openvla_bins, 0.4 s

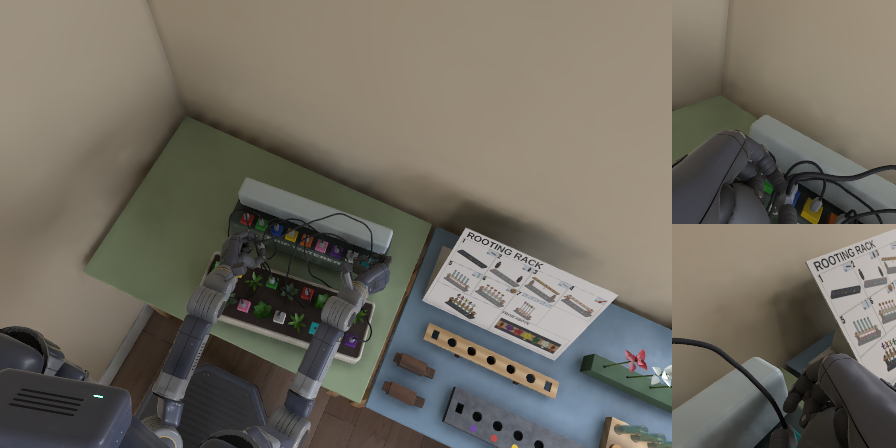R 91 88 1391, -13 -47 87, 99 -13 8, 8, tips 18 30 107, 18 63 108, 6 43 68, -10 43 59, -22 40 53. L -187 54 1290, 66 -8 75, 43 85 -29, 3, tips 17 -32 108, 19 -55 109, 6 -46 62, -10 -43 55, -22 -42 50. Base. Camera 1477, 8 -35 -93

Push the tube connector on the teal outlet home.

128 128 128 128 128 128 9 127 131 128 129 125 128 128 129 130 128 126 133 129 128 132 128 128 128 128 128 128 0 128 128 128 128 128 128 128 128 128 128 128 128 128 128 128 128 128 128
